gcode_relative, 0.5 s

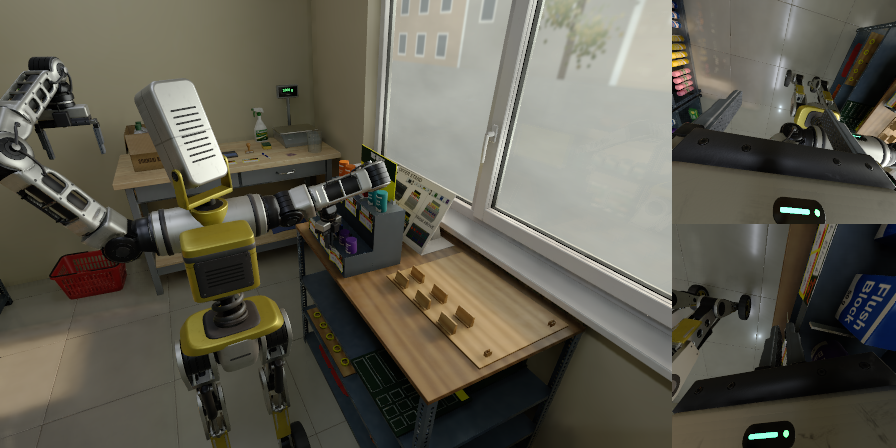R 253 -448 96, 1 -1 -100, 42 -91 1, 8. L 271 298 584, 0 0 -100, 0 -100 0, 110. Base. Camera -903 51 874, 80 -37 -48, -42 -91 0

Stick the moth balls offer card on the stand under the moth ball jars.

T1 G91 G1 X-0.3 Y-0.7 Z12.8 A0.0 B0.0 C0.0 S9.0
